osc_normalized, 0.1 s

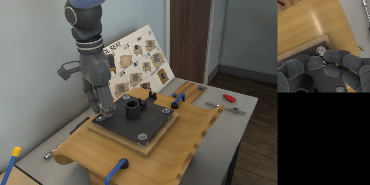R 567 -631 242, -1 0 -100, 19 -98 -1, 0, tips 0 -13 159, 15 8 159, -15 12 161. Base. Camera 601 -107 625, -21 -81 -54, -95 29 -7

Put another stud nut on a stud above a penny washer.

[0.032, 0.021, -0.002, 0.022, -0.030, 0.000, 1.00, 0.000, 0.000, 0.000, 0.000, 0.000, 0.000, 0.000, 0.000, 0.000, 0.000, 0.000, 0.000]
